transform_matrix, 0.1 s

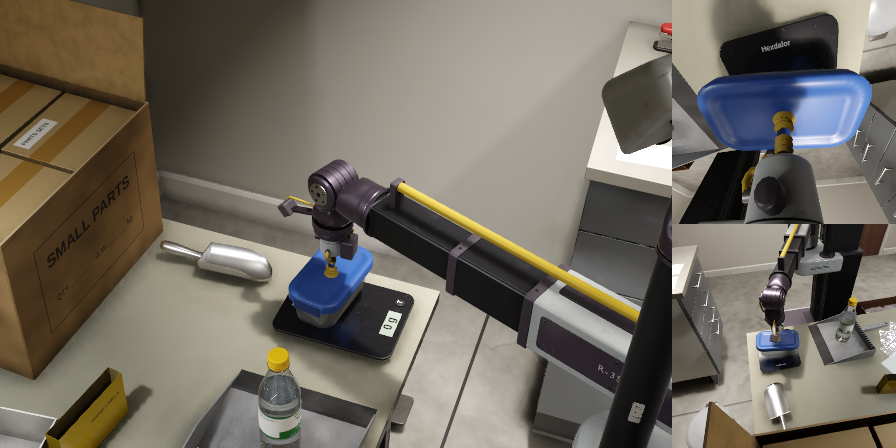R 338 676 103, -1 0 -100, 100 2 -1, 0. Camera -874 255 1306, 72 25 -65, 34 -94 2
matrix: -0.018 1.000 -0.005 0.338 1.000 0.018 0.001 0.676 0.001 -0.005 -1.000 0.103; gripper: 0.000

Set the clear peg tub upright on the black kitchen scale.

matrix: -0.161 0.987 0.001 0.340 0.987 0.161 -0.005 0.672 -0.005 0.001 -1.000 0.086
